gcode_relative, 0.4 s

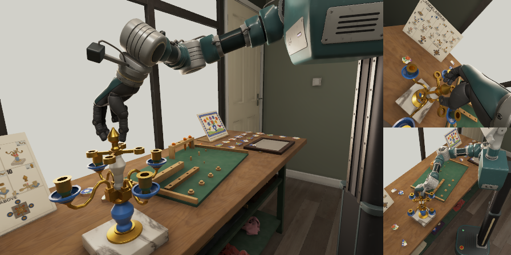R 523 108 294, -1 -1 -100, 95 -32 0, 37, tips 15 20 125, 24 72 125, 6 73 125, -10 41 62, -21 39 57. Base. Camera 248 553 399, 19 -96 -19, -98 -18 -4

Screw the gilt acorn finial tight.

G91 G1 X0.3 Y-1.7 Z-0.6 A0.1 B-0.3 C42.9 S36.8
M100 (ring) 0.1 -0.1 2.4
M100 (little) 0.2 0.1 1.7
